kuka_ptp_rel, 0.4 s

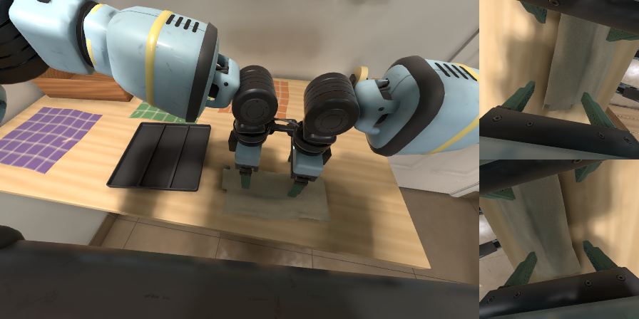R joints 125 33 -95 118 91 -86 -1, 431 -107 60, 0 0 -100, 100 -9 0, 90. L joints 142 11 -114 103 107 -67 -10, 443 2 59, -1 -1 -100, -100 9 0, 90. Torso joints 341. Base. Head 5 55. Camera 207 6 431, 57 5 -82, 9 -100 0

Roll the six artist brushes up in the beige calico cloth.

R: PTP_REL {A1 -0.09, A2 0.03, A3 -0.17, A4 0.87, A5 -0.46, A6 -0.02, A7 0.87}
R: GRIP(75.4)
L: PTP_REL {A1 0.02, A2 0.00, A3 -0.06, A4 0.90, A5 -0.50, A6 0.36, A7 0.78}
L: GRIP(75.1)
